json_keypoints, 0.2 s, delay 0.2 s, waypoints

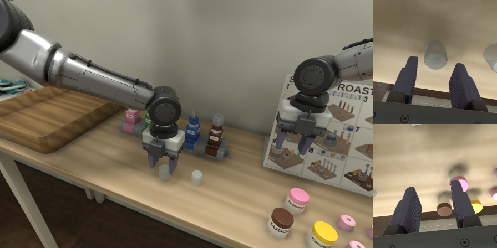R 110 -330 149, 0 0 -100, 0 -100 0, 42. L 19 -29 57, 0 1 -100, 0 -100 -1, 44. Base. Camera -349 -199 422, 82 25 -51, 33 -94 6
{"right": {"points": [109.8, -330.1, 269.3, 109.9, -298.7, 149.4, 109.6, -360.7, 149.2]}, "left": {"points": [19.3, -29.6, 176.7, 19.1, -60.9, 56.5, 19.2, 3.5, 57.0]}, "base": [0.0, 0.0, 0.000]}

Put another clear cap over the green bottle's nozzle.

{"right": {"points": [109.8, -330.2, 269.1, 109.9, -298.2, 149.2, 109.3, -361.2, 149.0]}, "left": {"points": [21.4, -28.8, 171.5, 21.0, -60.3, 51.3, 21.1, 4.1, 51.7]}, "base": [-0.1, 0.5, -0.001]}
